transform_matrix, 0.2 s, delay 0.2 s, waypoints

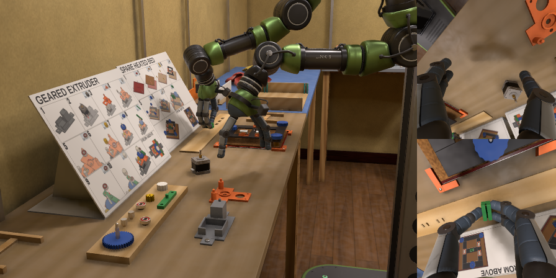R 563 -37 42, 0 0 -100, 24 97 0, 11, tips 0 -14 145, 12 14 147, -12 15 146. L 370 328 76, 0 0 -100, 71 71 0, 122, tips 0 70 146, 12 -69 147, -12 -69 147. Base. Camera 146 1482 444, 26 -93 -28, -97 -26 -2
right matrix: -0.971 0.239 0.001 0.563 0.239 0.971 0.001 -0.037 -0.001 0.001 -1.000 0.042; gripper: 0.011; thumb: 0.000 -0.014 0.145; index: 0.012 0.014 0.147; middle: -0.012 0.015 0.146
left matrix: -0.707 0.707 0.004 0.370 0.707 0.707 -0.001 0.328 -0.004 0.002 -1.000 0.076; gripper: 0.122; thumb: 0.000 0.070 0.146; index: 0.012 -0.069 0.147; middle: -0.012 -0.069 0.147
base: 0.000 0.000 0.000

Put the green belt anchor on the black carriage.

right matrix: -0.955 -0.296 -0.015 0.509 -0.297 0.955 0.006 -0.030 0.013 0.010 -1.000 0.072; gripper: 0.000; thumb: 0.000 -0.003 0.140; index: 0.012 0.004 0.143; middle: -0.012 0.006 0.143
left matrix: -0.714 0.700 0.000 0.369 0.700 0.714 -0.003 0.328 -0.002 -0.002 -1.000 0.076; gripper: 0.121
base: 0.001 0.000 0.000
